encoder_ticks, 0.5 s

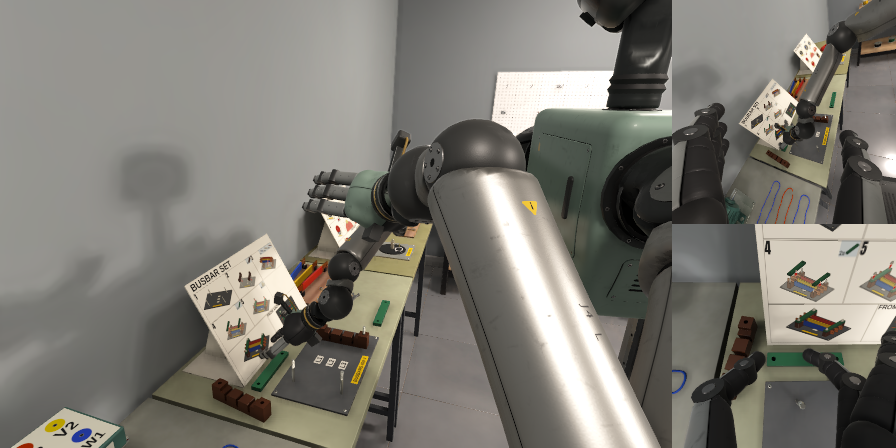R joints 65 32 -104 89 -24 -60 -146, 665 -164 960, 72 -15 -67, -13 -99 7, 43, tips 0 -31 145, 23 102 129, 0 30 147, -23 103 129. L joints 42 52 -14 144 -65 0 162, 435 48 1381, 37 -85 -37, -89 -21 -42, 126, tips 0 76 145, 23 -74 147, 0 -74 147, -23 -74 147. Torso joints 933. Base. Camera 378 631 1548, 15 -94 -31, -99 -16 1
2789,2409,869,3056,1769,1364,385,43,0,-31,145,23,102,129,0,30,147,-23,103,129,2527,2639,1891,3691,1310,2045,3897,126,0,76,145,23,-74,147,0,-74,147,-23,-74,147,933,0,0,2048

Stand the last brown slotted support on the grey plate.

2713,2146,974,2734,1691,1285,434,43,0,-31,145,23,102,130,0,30,146,-23,102,129,2529,2638,1891,3693,1310,2044,3899,126,0,76,145,23,-74,147,0,-74,147,-23,-74,147,933,0,0,2048
